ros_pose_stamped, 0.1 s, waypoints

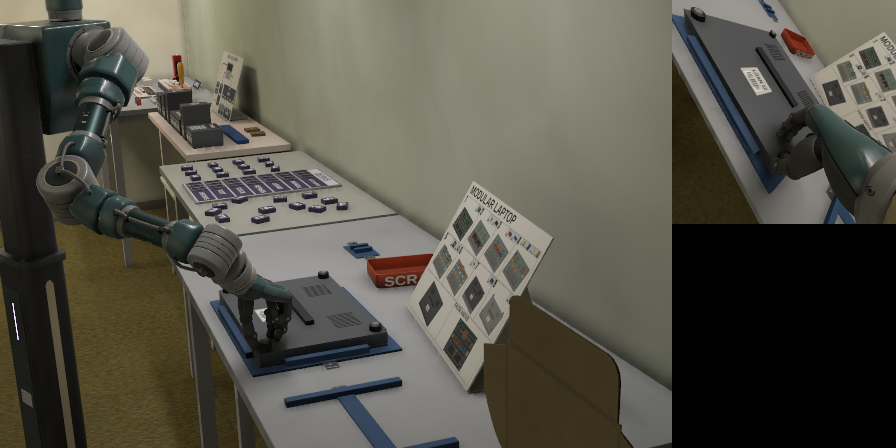R 25 -616 49, 3 0 -100, 100 7 3, 32, tips 14 22 125, 24 68 125, 6 69 125, -10 39 63, -21 39 57. Base. Camera -958 -1835 704, 67 69 -28, 71 -70 -4
pose: {position: {x: 0.0253, y: -0.6162, z: 0.0487}, orientation: {x: 0.681, y: 0.732, z: 0.009, w: 0.012}}
gripper: {position: 0.0317}
thumb: {thumb_x: 0.0144, thumb_y: 0.0216, thumb_z: 0.1251}
index: {index_x: 0.0241, index_y: 0.0679, index_z: 0.1252}
middle: {middle_x: 0.0065, middle_y: 0.0686, middle_z: 0.1249}
ring: {ring_x: -0.0097, ring_y: 0.0390, ring_z: 0.0628}
little: {little_x: -0.0214, little_y: 0.0392, little_z: 0.0566}
base: {forward: 0.0000, left: 0.0000, turn_left: 0.000}

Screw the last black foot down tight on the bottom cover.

pose: {position: {x: 0.0537, y: -0.6301, z: 0.0487}, orientation: {x: 0.681, y: 0.732, z: 0.004, w: 0.007}}
gripper: {position: 0.0281}
thumb: {thumb_x: 0.0152, thumb_y: 0.0263, thumb_z: 0.1240}
index: {index_x: 0.0241, index_y: 0.0670, index_z: 0.1252}
middle: {middle_x: 0.0064, middle_y: 0.0683, middle_z: 0.1249}
ring: {ring_x: -0.0098, ring_y: 0.0393, ring_z: 0.0642}
little: {little_x: -0.0214, little_y: 0.0392, little_z: 0.0585}
base: {forward: -0.0002, left: 0.0001, turn_left: 0.000}
